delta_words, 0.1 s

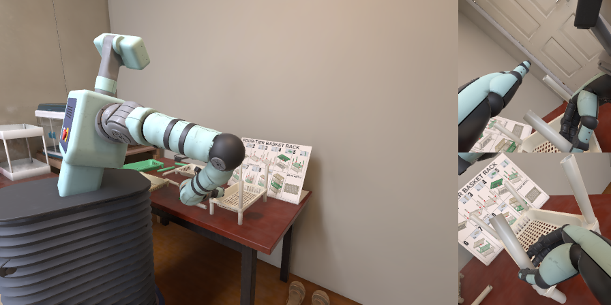R -53 377 883, -14 25 96, 95 31 6, 12, tips 14 25 105, 20 50 105, 5 49 105. L -47 308 875, 44 88 -16, -83 47 29, 24, tips 47 -87 62, 22 -118 84, 3 -129 86. Base. Camera 1109, 0 24 97, 100 -2 0

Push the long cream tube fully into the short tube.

R right 2 down 3 tipaway 0 close 12t499515495i499493498m500491496 L right 0t501500500i500498497 B500500500
